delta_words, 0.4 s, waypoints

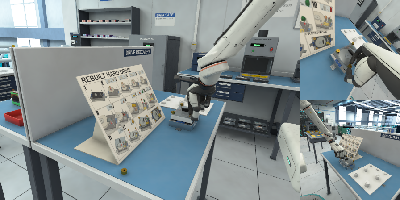R 203 318 742, 1 100 3, 7 -3 100, 8, tips 25 46 154, 25 88 157, 9 62 105, -14 57 93, -30 55 84. Base. Camera 369, 1 31 95, 100 -4 0

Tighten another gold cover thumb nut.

R left 1 up 1 near 1 ccw 2 tipleft 1 close 1t499501500i500500499m500500499r500500500l500500500 B500500500
